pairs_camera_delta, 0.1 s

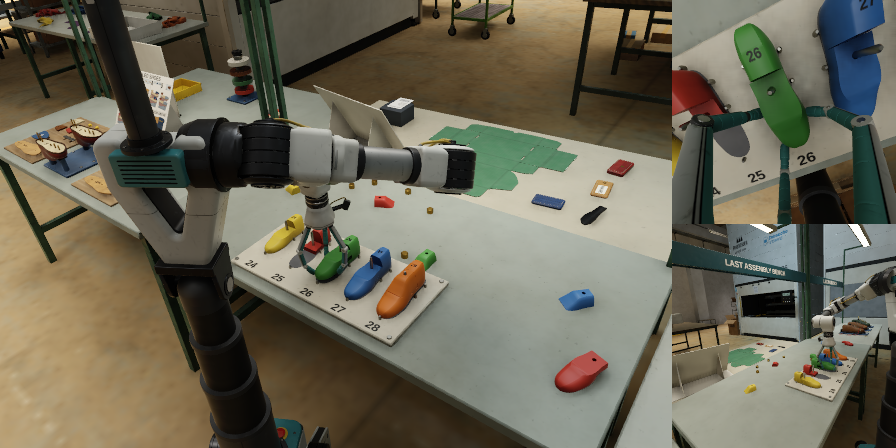R -28 115 1456, 10 83 55, -5 55 -83, 67, tips 0 -38 199, 37 22 199, -33 21 199. Base. Camera 954, -10 -82 -57

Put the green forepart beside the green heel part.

position x=+1 y=+5 z=+5 rotation rx=+0.4 ry=+0.5 rz=+0.1 grip=-15 thumb thumb_x=+1 thumb_y=+7 thumb_z=-1 index index_x=-19 index_y=-9 index_z=-4 middle middle_x=+14 middle_y=-3 middle_z=-3 | base forward=+0 left=+0 turn_left=+0.0
